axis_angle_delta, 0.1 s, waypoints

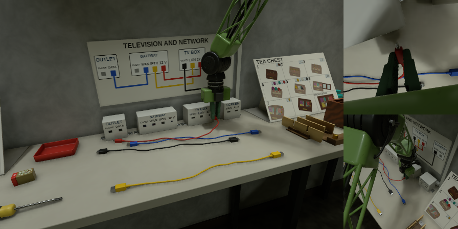R 844 -172 38, 0 0 -100, -70 -71 0, 12. Base. Camera 549 554 361, 55 -76 -35, -82 -57 -6

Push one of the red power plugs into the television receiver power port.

position: 1.3 -0.9 -0.3; rotation: -0.01 0.00 1.00 4.5; gripper: 0.0
base: 0.0 0.0 0.0
